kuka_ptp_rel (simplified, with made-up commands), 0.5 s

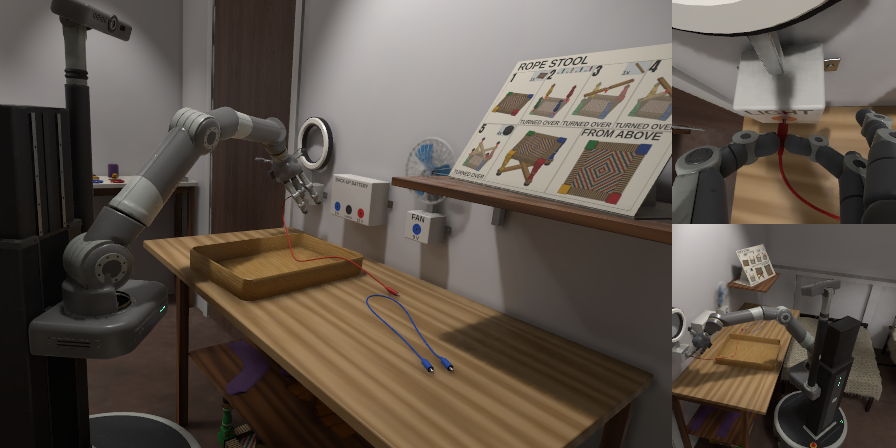R joints -49 35 24 63 -39 57 115, 441 708 169, 32 50 -80, 61 -76 -23, 4, tips 0 -17 159, 30 95 176, 0 11 161, -30 94 176. Torso joints 468. Base. Camera 569 -978 439, 2 98 -22, 100 0 8

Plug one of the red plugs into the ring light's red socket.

PTP_REL {A1 12.19, A2 -1.62, A3 9.57, A4 8.81, A5 15.93, A6 -14.97, A7 0.17}
GRIP(0.0)
SET_thumb({thumb_x 0.0, thumb_y 0.7, thumb_z -1.0})
